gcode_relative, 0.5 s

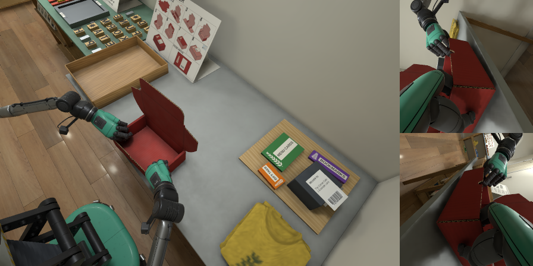R 515 -98 41, 54 23 -81, -17 97 16, 4, tips 13 34 123, 24 53 125, 7 53 126, -10 43 56, -22 42 51. L 491 120 42, 56 -14 -81, 1 99 -16, 4, tips 14 -32 123, 24 -52 125, 5 -51 126, -10 -44 56, -22 -42 51. Base. Camera 414 -356 734, 37 37 -85, 75 -66 4

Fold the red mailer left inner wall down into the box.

T1 G91 G1 X-0.1 Y0.0 Z-0.4 A0.0 B0.0 C0.0 S0.0
T1 M100 (thumb) -0.9 0.1 0.1
T1 M100 (index) -0.3 -0.1 -0.7
T1 M100 (middle) 0.0 -0.3 0.2
T2 G91 G1 X0.0 Y0.0 Z0.0 A0.0 B0.0 C0.0 S0.0
T2 M100 (thumb) -0.7 1.1 0.5
T2 M100 (index) -0.6 0.0 -0.5
T2 M100 (middle) 0.0 -0.8 0.2
M100 (base) 58.8 -39.3 7.3
